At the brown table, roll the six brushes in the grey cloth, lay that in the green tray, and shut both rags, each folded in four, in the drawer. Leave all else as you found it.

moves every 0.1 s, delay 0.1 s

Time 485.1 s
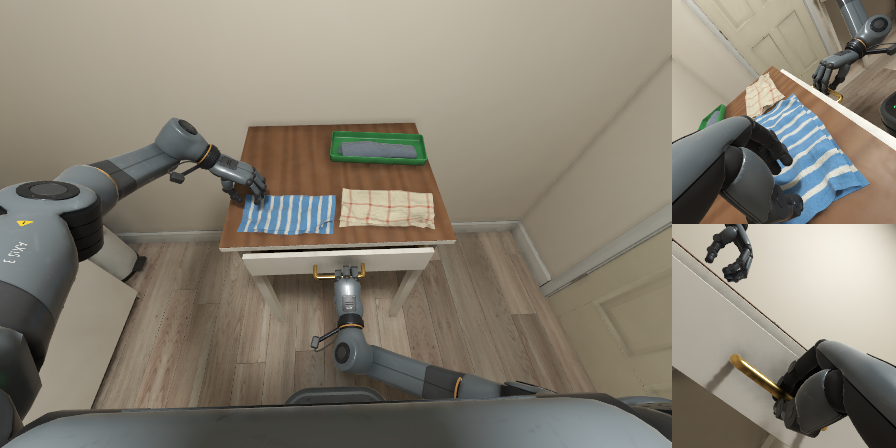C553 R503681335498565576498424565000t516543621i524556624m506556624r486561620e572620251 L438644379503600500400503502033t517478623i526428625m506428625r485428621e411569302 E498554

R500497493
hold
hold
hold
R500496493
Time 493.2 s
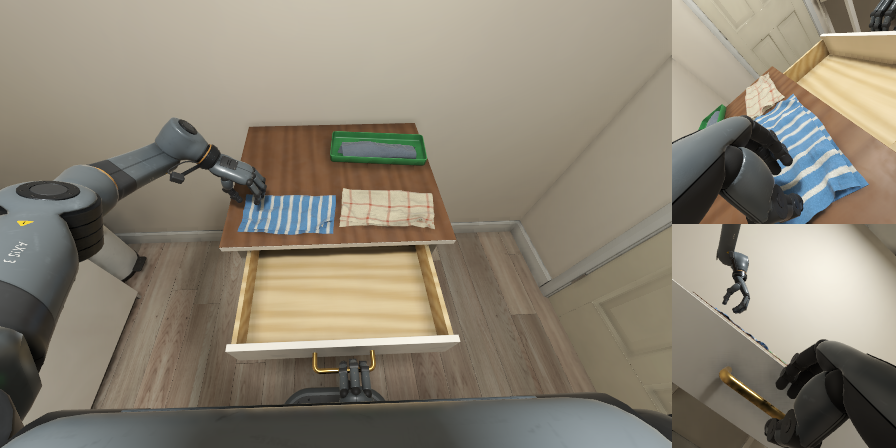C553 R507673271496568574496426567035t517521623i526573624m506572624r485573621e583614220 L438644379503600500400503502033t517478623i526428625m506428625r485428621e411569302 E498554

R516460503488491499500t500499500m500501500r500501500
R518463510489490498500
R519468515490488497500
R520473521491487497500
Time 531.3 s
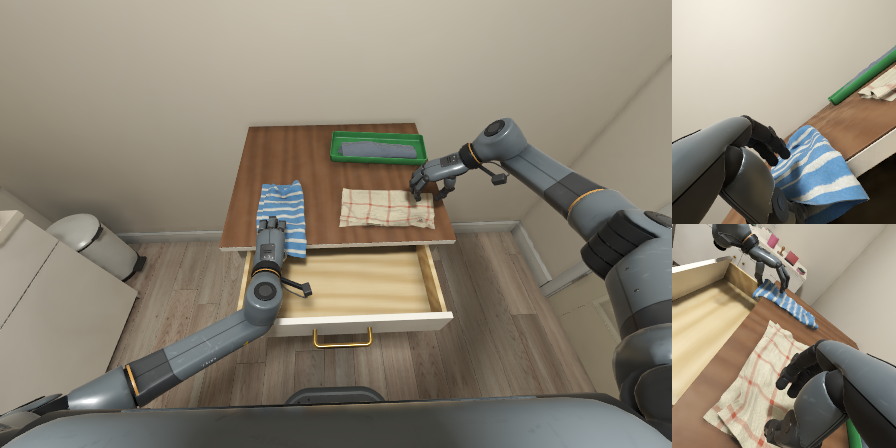C553 R564642379496600501401496510036t517520623i526573624m506573624r485573621e598576296 L463655352495578562507562422056t517488624i527417625m506414625r484416621e402609245 E498554

R499500500 L500495497i500505500m500505500r500505500
L499496497t500497500i500505500m500505500r500505500
L500498498t500497500i500505500m500505500r500505500
L500499498t500496500i500505500m500505500r500505500
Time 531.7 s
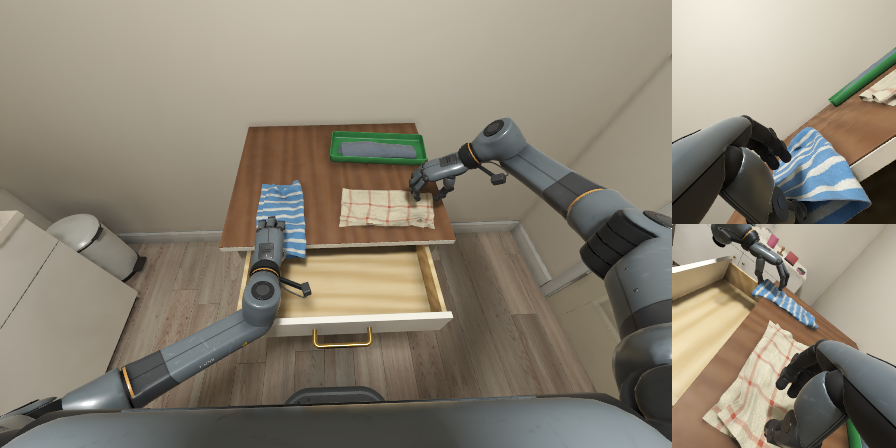C553 R564642379496600501401496510036t517520623i526573624m506573624r485573621e597576296 L463653351495579562507562422046t517485624i526423625m506421625r485423621e401609244 E498554

L500499498t500496500m500505500
Lt500498500i500501500m500501500r500503500
L500500499t501490498i500506499m500503499r500505500
Lt500498500i500500501m500501500r500500499
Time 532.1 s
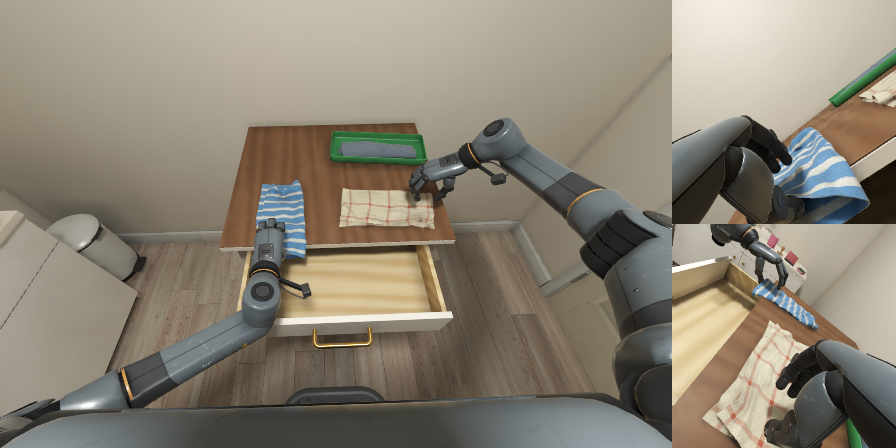C553 R564642379496600501401496510036t517520623i526573624m506573624r485573621e597576296 L463653350495579562507562422038t517481624i526427625m506425625r485427621e401609244 E498554

Lt500496500i500502500m500502500r500503500
Lt499503500i500497500m500500501r500497500
L501500498498500500500t500506500i500495500m500497500r499494500
L501500495495500500500t500502500i500498500m500499500r500497500
L501500493493500499500t500505500i500495500m500496500r500495500
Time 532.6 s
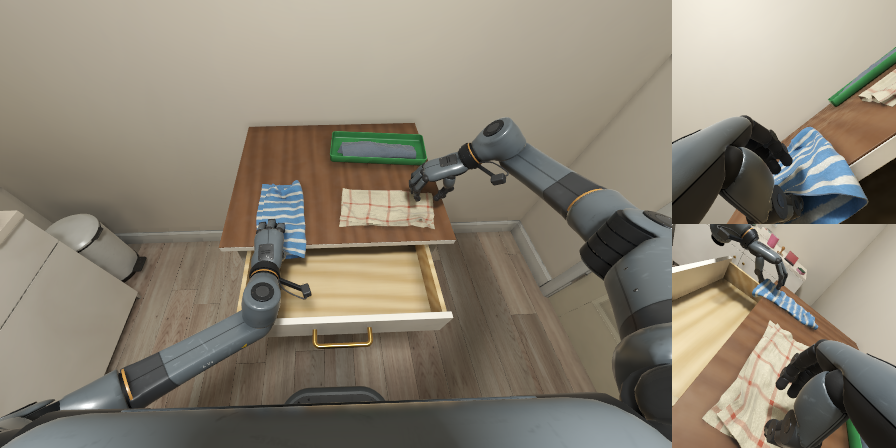C553 R564642379496600501401496510036t517520623i526573624m506573624r485573621e597576296 L463653350494579561507561421036t517479623i526427625m506426625r485427621e401609244 E498554

R500500500 L501501493492500499500t500501500i500498500m500498500r500498500
L501502494490500499500t500506500i501495500m500495500r500495500
L500502496489500499500t500502500i500498500m500497500r500498500e497497504
L500502498489500499500t500505500i500495500m500496500r500496500e497497507
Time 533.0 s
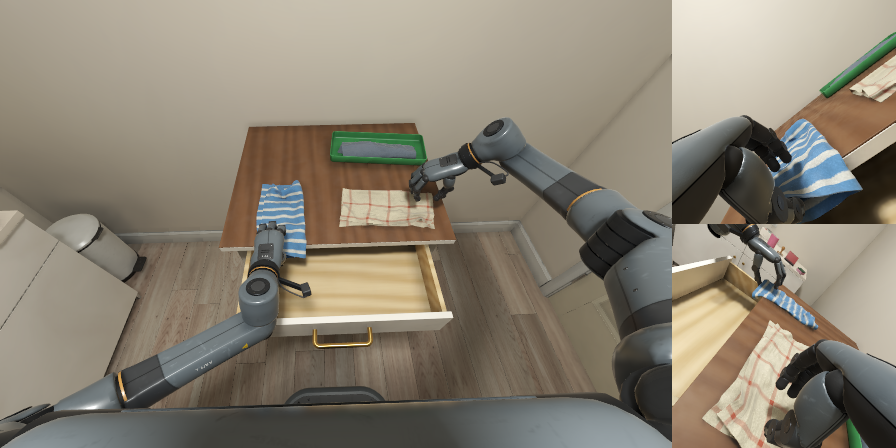C553 R564642379496600501401496510036t517520623i526573624m506573624r485573621e597576296 L464653346496586550507551414044t517483623i526423625m506422625r485422621e401608243 E498554

L500501499488500499500i500497500m500497500
L500501500489499499500t500505500i500495500m500496500r500495500
L500502500490499500500t500504500i500497500m500496500
L501503501492500500500t500505500i500496500m500496500r500496500
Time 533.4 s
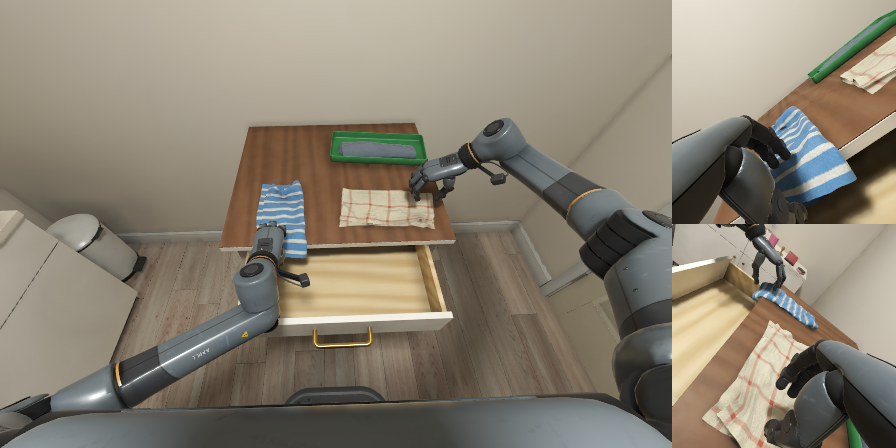C553 R564642379496600501401496510036t517520623i526573624m506573624r485573621e597576296 L464654345497594535508535407054t517488623i527418625m506418625r484418621e400607246 E498554

L501504503494500499500t500507500i501494500m500494500r499494500
L500505503m500495500
L499504502499500500500
L500503501
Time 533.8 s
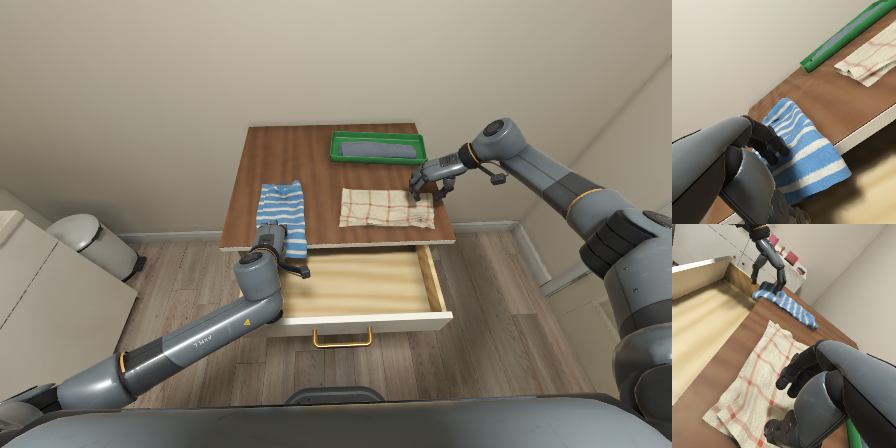C553 R564642379496600501401496510036t517520623i526573624m506573624r485573621e597576296 L464656346497597526509526404067t517495623i527411625m506411625r484411621e401608248 E498554

hold
hold
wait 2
L499501500
L499502500
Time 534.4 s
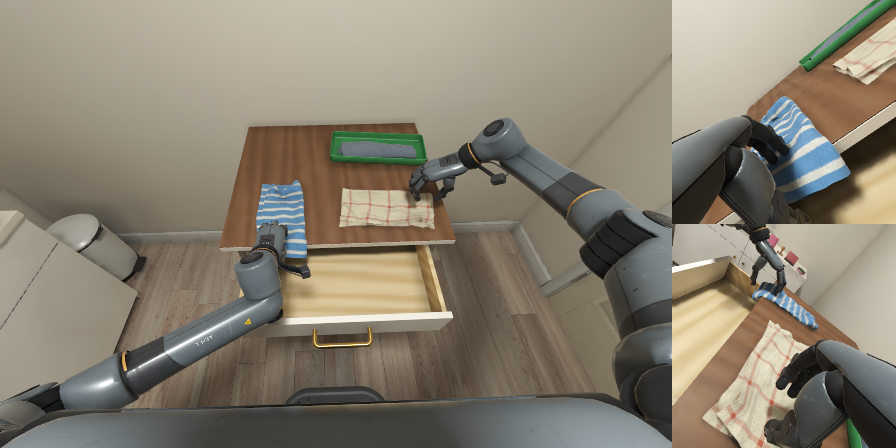C553 R564642379496600501401496510036t517520623i526573624m506573624r485573621e597576296 L464657346497597526508526404069t517496623i527411625m506410625r484410621e401608249 E498554

L500502500
L500502500
L500502500
L500502501
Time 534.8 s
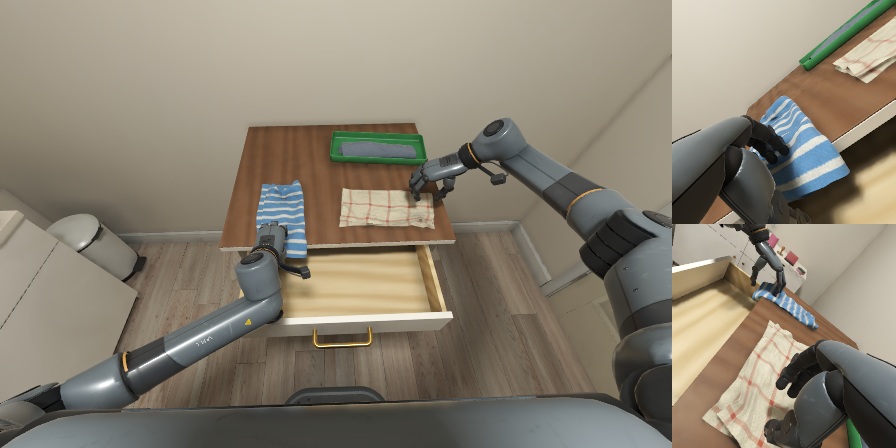C553 R564642379496600501401496510036t517520623i526573624m506573624r485573621e597576296 L464658346497597526508526404069t517496623i527411625m506410625r484410621e401608249 E498554

L500502502
L499502504
L499502507
L499502507m500499500
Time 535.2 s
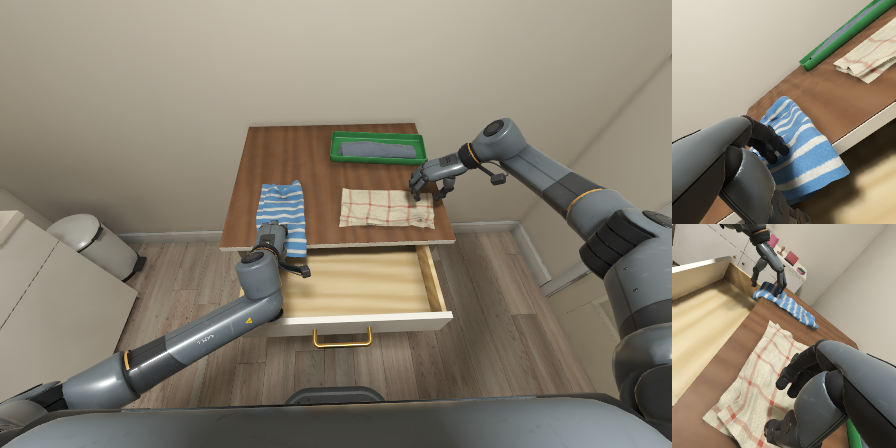C553 R564642379496600501401496510036t517520623i526573624m506573624r485573621e597576297 L464658348497596526508527404069t517496623i527411625m506410624r484410621e401608249 E498554

L499502506
L499501505
hold
L500502502i500499500
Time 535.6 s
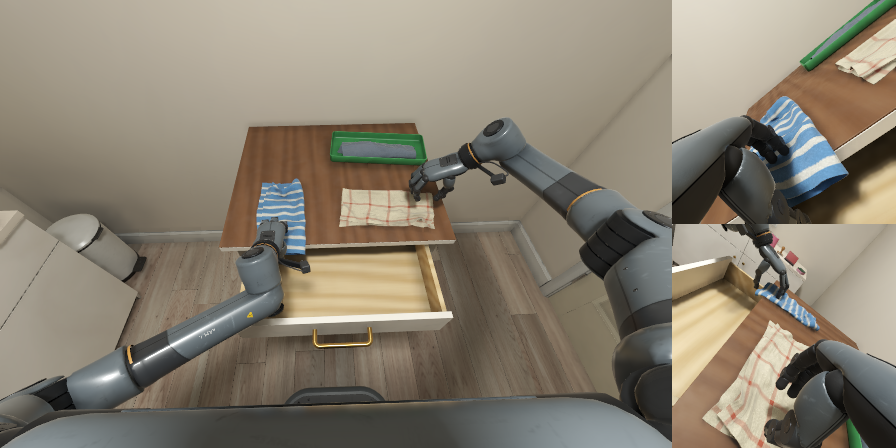C553 R564642379496600501401496510036t517520623i526573624m506573624r485573621e597576297 L464658350497596526508526404070t517497623i527411625m506410624r484410621e402608251 E498554

hold
Lm500500501
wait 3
L498501497505500500500t500499500i500501500m500501500
L497500494510501500500
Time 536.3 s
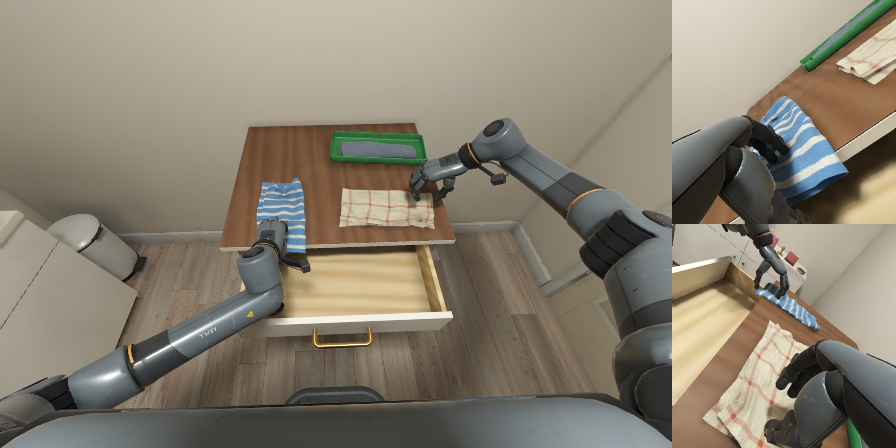C553 R564642379496600501401496510036t517520623i526573624m506573624r485573621e597576297 L464658350497596527508527404070t517497623i528410625m506410625r484410621e402608251 E498554

L498500493514501501500
L500501494515500501500
L501503496515500501500
L501504499514500501500t500498500r500502500
